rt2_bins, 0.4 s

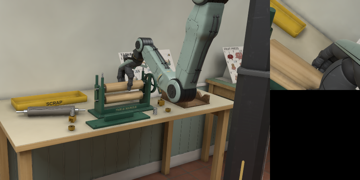R 546 -279 135, 0 0 -100, 87 -50 0, 39, tips 20 26 148, 31 84 150, 8 84 150, -13 52 68. Base. Camera -210 1130 558, 43 -86 -27, -89 -46 5

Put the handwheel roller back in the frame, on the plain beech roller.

0 128 128 121 128 128 128 202 128 128 128 128 128 128 128 128 128 128 128 128 128 128 128
